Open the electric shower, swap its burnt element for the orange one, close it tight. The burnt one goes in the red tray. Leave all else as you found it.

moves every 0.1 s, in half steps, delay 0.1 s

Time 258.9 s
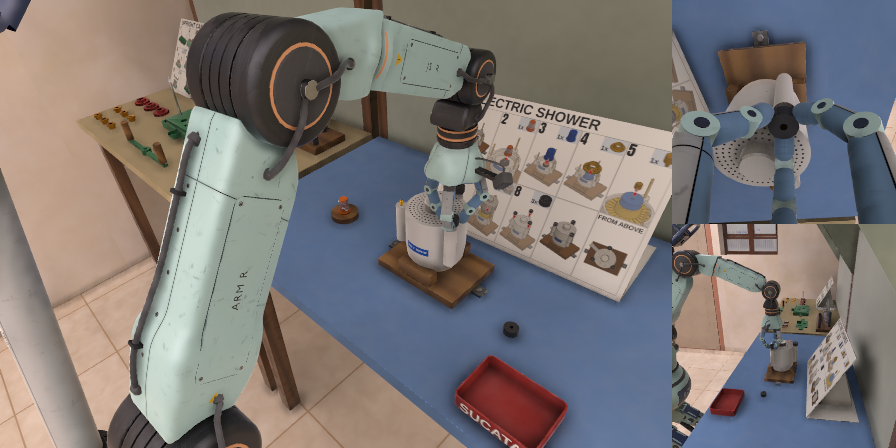C536 R537617407500600500402500478020t500482645i515508645m485509645e480529348

R500500500500438500500
hold
hold
R500500500501500498500
hold
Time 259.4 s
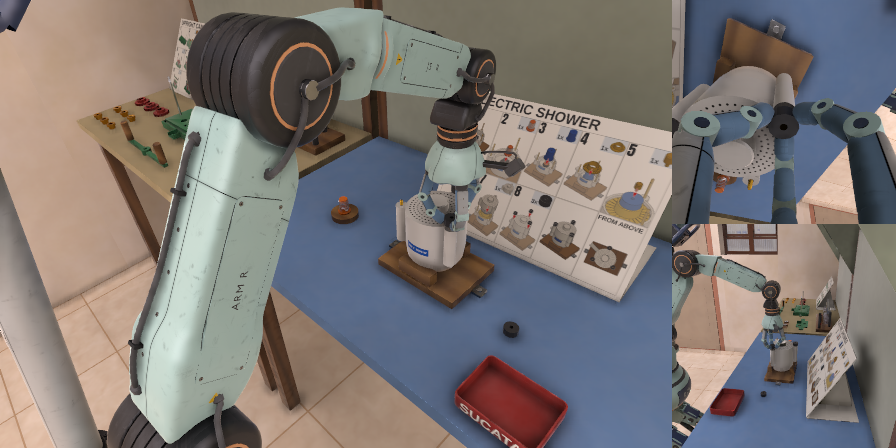C536 R537617407500600500417500444020t500482645i515508645m485509645e480529348

R500500500500500500500
R500498500
R500488500
R500474500
R501462498500504500500
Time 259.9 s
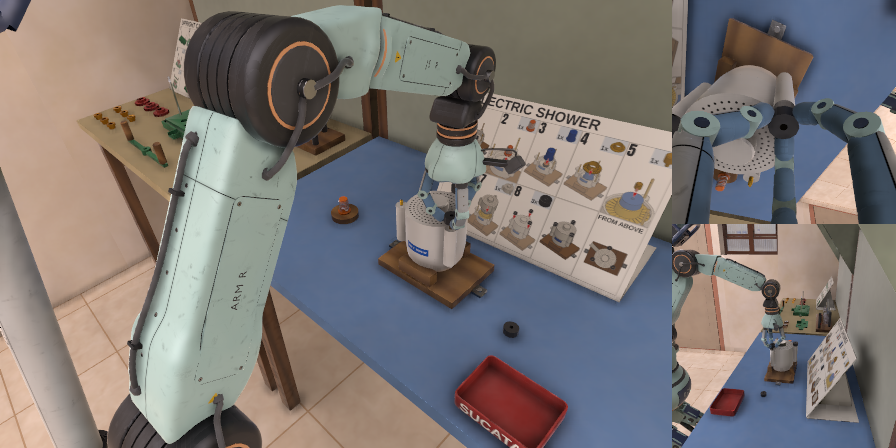C536 R537615407500600500417500443020t500482645i515508645m485509645e480528347

R507458495500512500500
R513466490500534500500
R521480484499558502500
R532492477499578502500
R538504472500590500500
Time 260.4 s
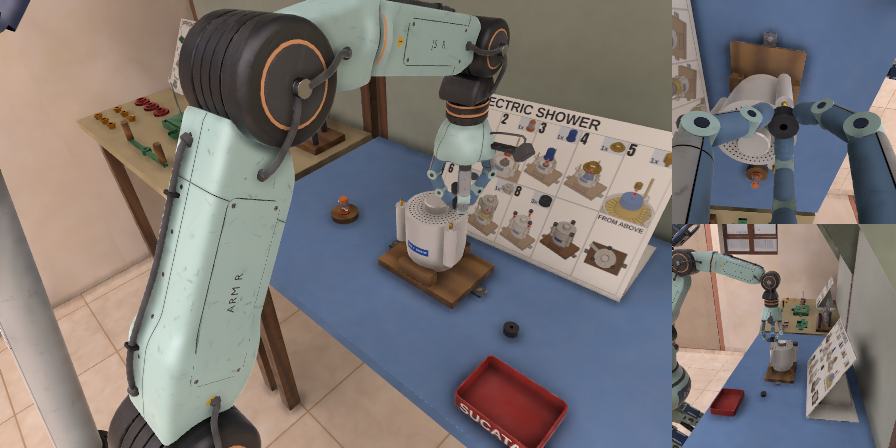C536 R540607404500600500404500474020t500482645i515508645m485509645e479527345

R543514466500596500500
R550524461500598500500i478487485m522489487
R553534461498598499500
R550542461498596499500
R549546462500596500500
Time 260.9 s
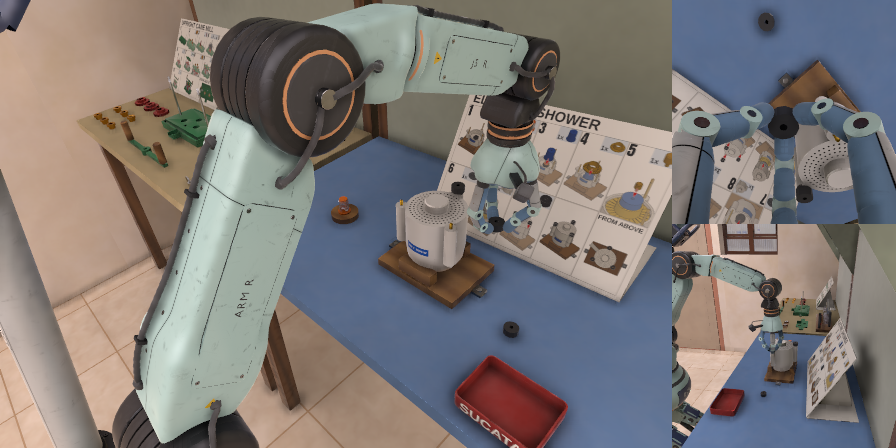C536 R553613394500600500420500561020t500482645i515508645m485509645e485530345

R547550461500598500500
R548552464498598499500
R548554464498598499500
R545554464500596500500
R543554466500596500500
